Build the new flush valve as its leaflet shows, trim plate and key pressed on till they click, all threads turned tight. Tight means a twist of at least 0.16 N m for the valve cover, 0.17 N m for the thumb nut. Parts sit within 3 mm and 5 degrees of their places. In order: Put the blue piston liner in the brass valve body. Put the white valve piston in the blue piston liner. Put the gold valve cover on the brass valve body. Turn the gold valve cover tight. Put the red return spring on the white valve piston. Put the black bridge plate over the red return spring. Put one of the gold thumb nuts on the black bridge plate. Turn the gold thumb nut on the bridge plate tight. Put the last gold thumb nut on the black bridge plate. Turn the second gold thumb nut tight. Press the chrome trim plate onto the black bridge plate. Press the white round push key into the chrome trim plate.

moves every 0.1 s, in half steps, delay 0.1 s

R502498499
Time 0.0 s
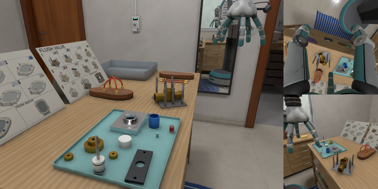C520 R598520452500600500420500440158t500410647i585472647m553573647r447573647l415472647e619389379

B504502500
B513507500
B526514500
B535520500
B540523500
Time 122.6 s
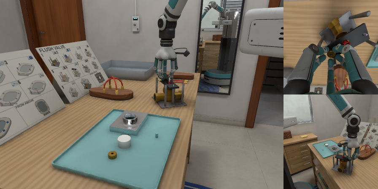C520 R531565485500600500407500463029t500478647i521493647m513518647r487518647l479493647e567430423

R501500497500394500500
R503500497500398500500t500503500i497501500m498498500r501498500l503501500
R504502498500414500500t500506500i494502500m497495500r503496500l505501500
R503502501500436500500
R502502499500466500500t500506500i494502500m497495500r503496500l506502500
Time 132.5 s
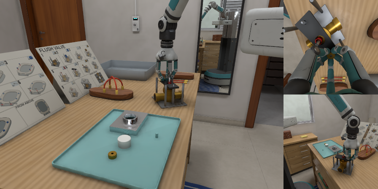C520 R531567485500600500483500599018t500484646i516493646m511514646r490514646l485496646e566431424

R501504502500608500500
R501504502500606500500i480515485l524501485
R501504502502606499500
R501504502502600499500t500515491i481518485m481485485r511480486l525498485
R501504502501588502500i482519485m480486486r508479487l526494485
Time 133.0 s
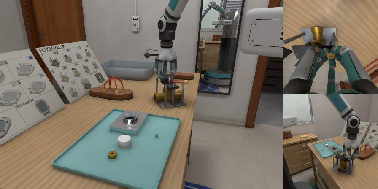C520 R531567485500600500571500570018t500484646i515491646m513511646r493516646l484499646e566431424

R503502503501574502500i482520485m478488485l526491485
R503502503500562500500i482519486m476489486r504476487l526492485
R504502500500548500500
R504502498500538500500i485518487m475492487r502474486l527495485
R505502498500524500500m475494487r501473486
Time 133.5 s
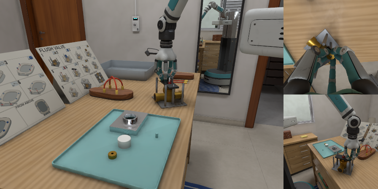C520 R530567485500600499599500516017t500485645i513493645m514508645r496518645l483497646e566431424

R505502498502512499500
Rt501514491i486519487m473495486r500472485l528493484
Rt501514491r499471485l528492484
hold
hold
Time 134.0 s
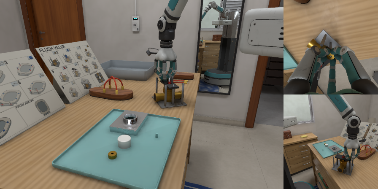C520 R530567485500600500600500507017t500485645i513494645m514508645r495517646l483496646e566431424

R504498498t501513493i486515489m477493488r502474486l527496485
Rt500506497i494508496m491495496r503489495l513497495
Rt500500499i500500501m501500500r501500500l500501500
Rt500499500i501500500m500501500r499500500l499500500
Rr498500500
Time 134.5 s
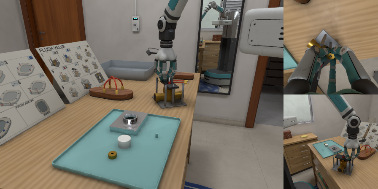C520 R531567485500600500600500506020t500483646i514492646m516508646r496519646l482496647e566431424

Rt500500499i501501499m499502500r498500500l500499500
Rt500499499i502501499m500503499r498501499l499499499
Rt500498499i503501499m500504499r497502499l498498499
Rt500498500l497498500
Rm500502500r499501500
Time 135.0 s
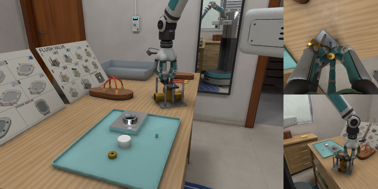C520 R531567485500600500600500505024t500481645i517492645m516511645r493520645l480495646e566431424

Rm500500501l499500500
Rt500501500i499500500
Rm500499500
Rt500499501i501500501m499502501r498499501l500499501
Ri502500501m499503501r497499501
hold
R502490499
R501476497
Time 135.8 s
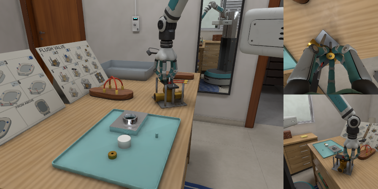C520 R531567485500600500600500505026t500479646i519493646m515515646r490520646l479494646e566431424

R498456486500494500500t500499500i501500500m499502500r499499500l500499500
R490442469500484500500i502500500m499503500r498499500
R479450444500470500500t500495500i505499500m501505500r496502500l497498500
R466472416498454501500t500492500i508498501m503507500r494505500l493497500
R457496396498444501500i508498501m504507500
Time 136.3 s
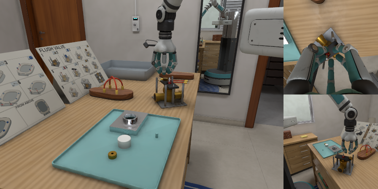C520 R527556477500600500598500521031t500476646i522492646m515518646r487519646l478493646e567422418

R454512389500440500500t500495500
R455520386500438500500
R455524386500438500500
R455524386498438501500
R455524386498438501500
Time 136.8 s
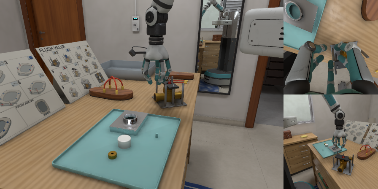C520 R515560447500600501571499570044t500470646i529491647m518524646r483524646l472491647e558415406

R456522388498438501500
R456522388498438501500
R455524386498438501500
R455524386501438502500
R455522386501438502500
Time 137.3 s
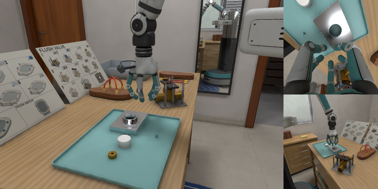C520 R501568414500600500515499599044t500470646i529491647m518524646r483524646l472491647e545416389

R453522387498438501500
R456522388498438501500
R456522388498438501500
R454522389498440501500
R455524391498440501500
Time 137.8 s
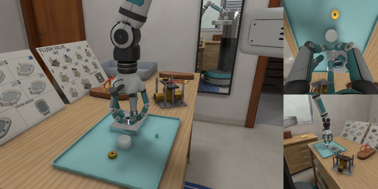C520 R489574387500600500464500593044t500470646i529491647m518524646r483524646l472491647e536420376

R461524404498446501500
R470524419498456501500
R480522446499470503500
R491520471501484502500
R499514489500494500500
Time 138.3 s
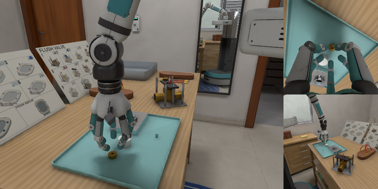C520 R480581366500600500430500572044t500470646i529491647m518524646r483524646l472491647e529427362

hold
hold
hold
hold
R500504500t500502500i497501500m499499500r501499500l502501500
R496510502t500504500i495502500m497497500r502497500l504502500
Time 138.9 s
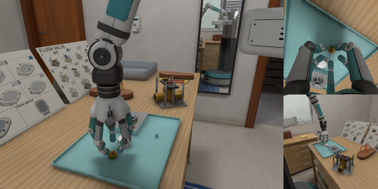C520 R480582365500600500429500571044t500470646i529491647m518524646r483524646l472491647e528429361

R498520501
R500528500t500503501m497497501l503501500
R502526499t500502499i495502498m498497499r502497499l505501498
R502516499t500501500i499500500m500499500r500500501l501500500
R502506499m500499500r500499501
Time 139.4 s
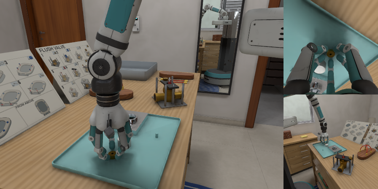C520 R479589366500600500430500571034t500475646i522493646m515520646r485520646l478493646e525435362

R504504500t500500501i500500501m500499501l500500501
Rt500504500i496501500m497497500r502497500l504501500
R502500499t500505500i495502500m497496500r504495500
Rt500505500i495502500m496496500l505502500
Rt500505500i495502500m497496500r504495500l504502500
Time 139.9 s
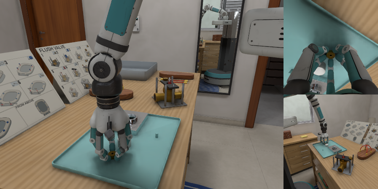C520 R479589366500600500430500571027t500479646i520494647m513518647r487518647l480493646e525435362

Rt500505500i495502500m497496500r504495499l504502500
Rt500505500i494502500r502497500l501500500
Rt500502499i496501498m497496498r503496498l504501498
Rt500506496i489503493m493490493r507490493l511504494
Rt500511493i483505489m489485489r512484488l518506490
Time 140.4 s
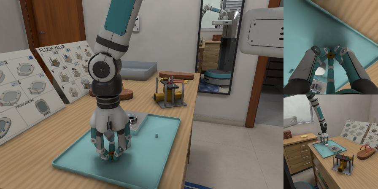C520 R479589365500600500430500571021t500482647i516495648m511515647r489515648l482494647e525435362

Rt500512493i482506488m489485489r512484488l518507489
R503496501
R503484501
R503472503500498500500i483505489
R513456514500488500500l517508490
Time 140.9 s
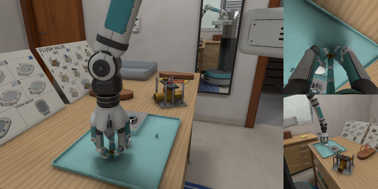C520 R479588366500600500429500571018t500483646i515496646m511514646r489514647l483494646e525435362

R523448531500474500500
R536450556500454500500
R549458574500438500500
R558464588500426500500
R561470595500420500500i482504490m488487490
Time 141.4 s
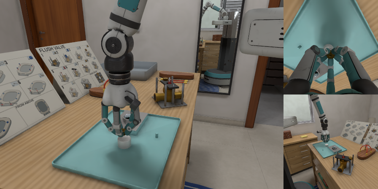C520 R487576379500600500408500539018t500483646i515496646m511514646r489514647l483494646e532423369

R561474595500420500500
R560474593500420500500
R559472592502420499500
R560474593502422499500
R560474593502422499500r512485489l516509489
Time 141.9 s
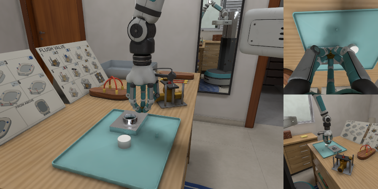C520 R503569404500600499405500468018t500483646i515495646m510514646r489514647l483494646e542416384

R559474592502420499500
R559474592503420501500
R559474592500422500500
R560474593500422500500
R560474593502420499500
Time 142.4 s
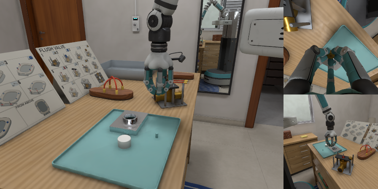C520 R518563429500600499450499414018t500483646i515495646m511514646r490514647l483494646e555411397

R559474592502420499500
R558476590502422499500
R556480589503426501500
R550494576500436500500
R538508560500448500500
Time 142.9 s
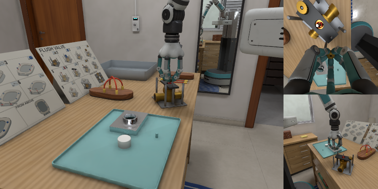C520 R533558453499600500517500401018t500483646i515495646m511514646r490514647l483494646e566410407

R525518535502468499500
R514522516502484499500
R506514504
R502504499
hold
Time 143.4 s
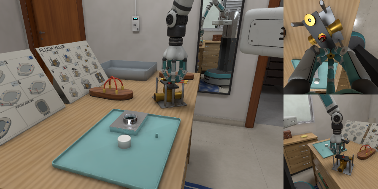C520 R537562460500600500537500407018t500483646i515495646m511514646r490514647l483494646e569414413

Ri482503489m487488490l516509490
hold
hold
hold
R504502498
R504506498
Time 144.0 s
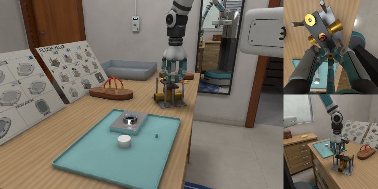C520 R537562460500600500537500407018t500483646i515495646m510514646r490514647l483494646e568415413

R504512498
R502514499
R501516497
R502514499
R502508499
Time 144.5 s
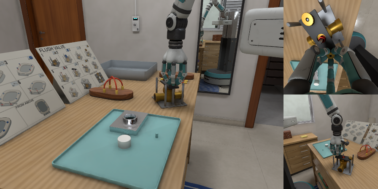C520 R537565460500600500537500407018t500483646i515495646m510514646r490514647l483494646e567417414

hold
hold
R502502499500526500500
R502502499500554500500
R502502499500580500500
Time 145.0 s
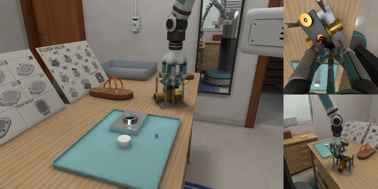C520 R537566460500600500531500405018t500483646i515495646m510514646r490514647l483495646e567417415

R502502499500598500500
R501502497500608500500i483504490m486488490r510484489
R501502497500610500500
R502504499500610500500
R500502500500610500500
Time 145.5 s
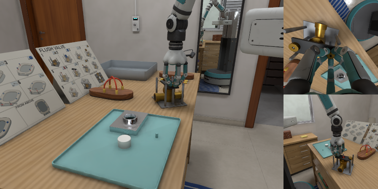C520 R537566460500600500448500415018t500483646i515495646m510514646r490514647l483495646e567417415

R500502500500610500500
R500504500500608500500
R500502500500608500500
R500502500500610500500
R500504500500610500500
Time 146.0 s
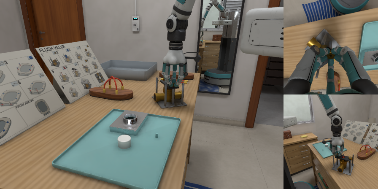C520 R537566460500600500400500497018t500483646i515495646m510514646r490514646l483495646e567417415

R501504502500610500500
R503502501500610500500
R503502501500610500500
R503504501500610500500
R503504501500610500500
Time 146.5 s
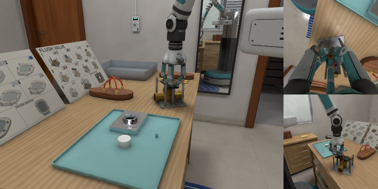C520 R537566460500600500443500582018t500483646i515495646m510514646r490514646l483494646e567417415

R503502501501610502500
R503504501501608502500
R503504501500608500500
R502502499500610500500
R504504498500610500500
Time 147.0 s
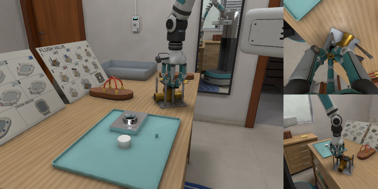C520 R537566460500600500537500593018t500483646i515495646m510514646r490514646l483494646e567417415

R504504498500610500500
R504504498498610501500
R504504498499610503500
R504504498500610500500
R503504497500610500500
